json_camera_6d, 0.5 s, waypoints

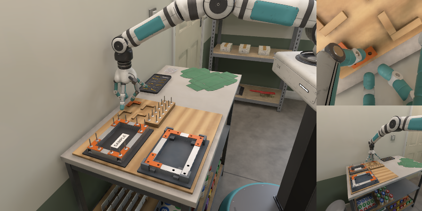R -141 -37 1089, 3 87 49, -91 -18 37, 28, tips 0 -22 147, 107 -35 134, 13 17 146, -13 18 147, -113 -37 129. Base. Camera 560, -3 -87 -50
{"arm": {"position": [-0.141, -0.037, 1.089], "rotation": [-0.409, 0.460, -0.788, -0.912, -0.181, 0.368], "gripper": 0.028, "thumb": [0.000, -0.022, 0.147], "index": [0.107, -0.035, 0.134], "middle": [0.013, 0.017, 0.146], "ring": [-0.013, 0.018, 0.147], "little": [-0.113, -0.037, 0.129]}, "base": [0.000, 0.000, 0.000]}

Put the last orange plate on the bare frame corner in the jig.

{"arm": {"position": [-0.140, -0.009, 1.105], "rotation": [-0.409, 0.460, -0.788, -0.912, -0.181, 0.367], "gripper": 0.027, "thumb": [0.000, -0.022, 0.147], "index": [0.110, -0.036, 0.131], "middle": [0.013, 0.017, 0.146], "ring": [-0.013, 0.017, 0.147], "little": [-0.112, -0.036, 0.130]}, "base": [0.000, 0.000, 0.000]}
